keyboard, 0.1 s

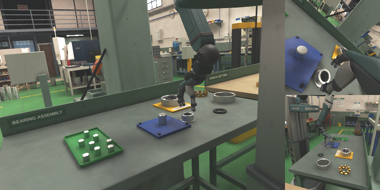R 167 249 789, 0 100 0, -38 0 92, 67, tips 15 6 125, 21 88 125, 4 88 125. Base. Camera 318, -2 23 97, 100 9 0

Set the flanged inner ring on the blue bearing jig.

> f3
